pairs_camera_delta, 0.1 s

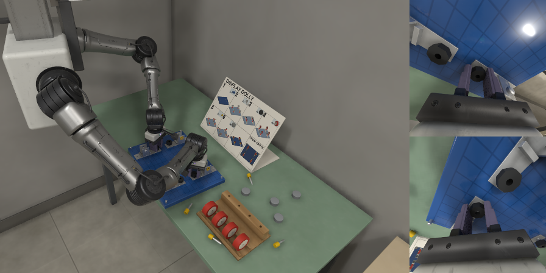R -45 160 1385, -6 77 64, -97 -18 13, 27. L -233 47 1505, -6 77 64, -51 53 -68, 27. Base. Camera 1052, 6 -77 -63

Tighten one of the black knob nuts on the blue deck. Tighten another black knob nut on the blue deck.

R: position x=+0 y=+0 z=-1 grip=+10 | L: position x=+0 y=+0 z=+0 grip=+15 | base forward=+0 left=+0 turn_left=+0.0
